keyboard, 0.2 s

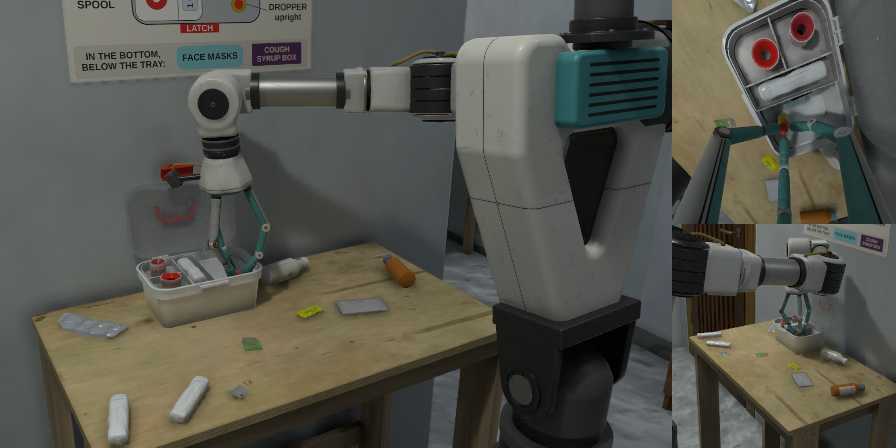R -157 484 1079, 8 100 3, 35 -5 93, 16, tips 0 -12 199, 14 8 199, -13 8 200. Base. Camera 558, 1 35 94, 100 -3 0

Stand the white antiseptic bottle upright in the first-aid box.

> d3 r23 w3 i1 e3 z3 thumb 0 -1 0
